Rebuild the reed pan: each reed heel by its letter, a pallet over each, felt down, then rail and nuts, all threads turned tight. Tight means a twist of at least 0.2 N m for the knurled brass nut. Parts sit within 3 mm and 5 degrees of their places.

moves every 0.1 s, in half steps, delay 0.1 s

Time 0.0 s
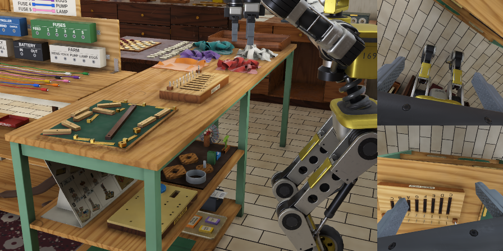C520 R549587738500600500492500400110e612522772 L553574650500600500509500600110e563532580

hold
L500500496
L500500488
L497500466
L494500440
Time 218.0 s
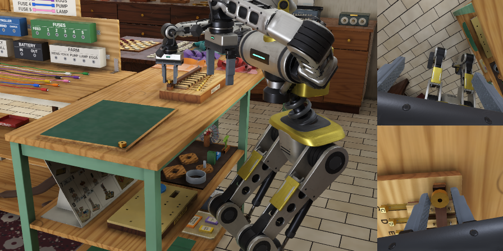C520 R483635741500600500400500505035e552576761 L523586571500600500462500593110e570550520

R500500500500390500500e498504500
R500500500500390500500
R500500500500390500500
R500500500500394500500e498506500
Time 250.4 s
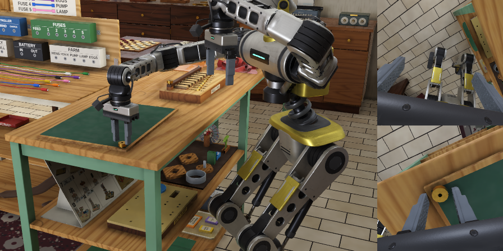C520 R448648603500600500417500555039e481593667 L523586571500600500462500593110e570550520

R500512500
R500504500
hold
R500500500500500500461
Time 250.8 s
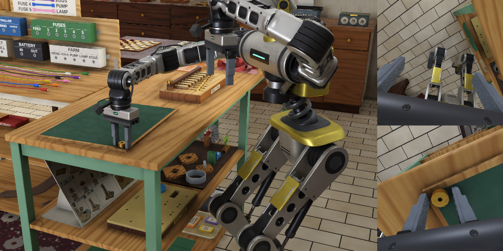C520 R448650603500600500417500555039e481594667 L523586571500600500462500593110e570550520

hold
hold
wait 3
R500492500
R502478504
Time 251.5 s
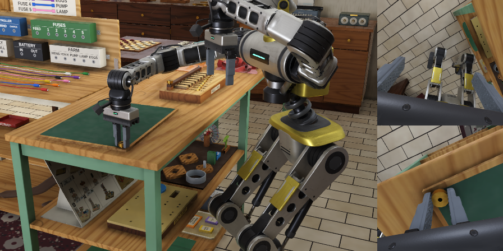C520 R448650603500600500417500555024e481594667 L523586571500600500462500593110e570550520

R504450516500498500500
R509424534500496500500
R520412563500494498500
R529416589502490498500
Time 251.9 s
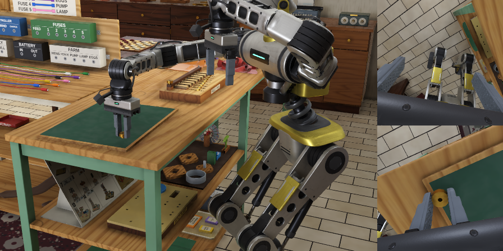C520 R450638608499600500416500554024e479588677 L523586571500600500462500593110e570550520

R533442611502488498500
R538470625502486498500
R540488631502486498500
R542496631502486498500
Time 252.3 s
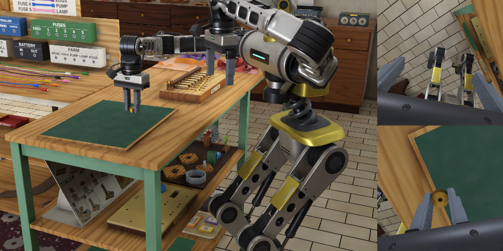C520 R457627632499600500411499545024e480586703 L523586571500600500462500593110e570550520

R542502629502486498500
R542502631502486498500
R542502631502486496500
R540500631502486496500
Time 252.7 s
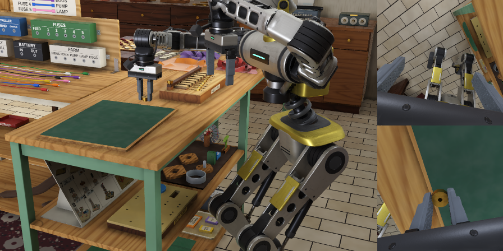C520 R465627656499600501407499537024e487587723 L523586571500600500462500593110e570550520

R540500629502486498500
R540502629502486500500
R542502631502486498500
R540500631502486498500
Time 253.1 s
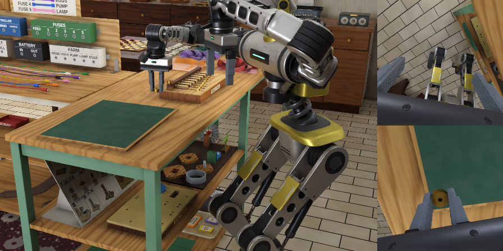C520 R474627688500600502404499526024e514583750 L523586571500600500462500593110e570550520

R540498629502486498500
R540500627502486500500e629474542
R540500627502486500500e627482528
R540500629502486500500e618486514
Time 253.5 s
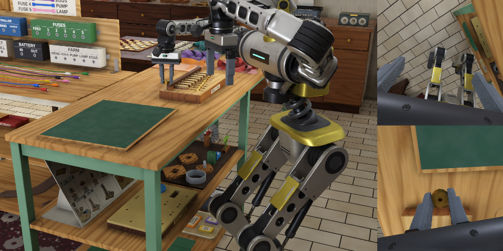C520 R482627712500600503402500517024e535578759 L523586571500600500462500593110e570550520

R540500629502486498500e606490505
R540500629502486500500
R540500629502486500500
R540500629502486500500
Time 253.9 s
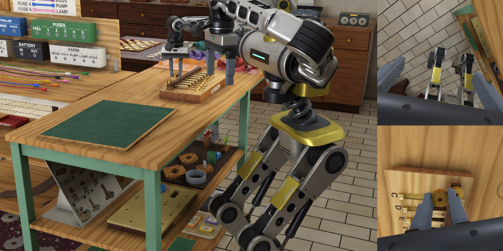C520 R491627743500600503400500506024e563575760 L523586571500600500462500593110e570550520

R538500627502486500500e550502491
R538498627504486500500e540502491
R540500629504486500500e526502493
R540498629502486500500e510502498
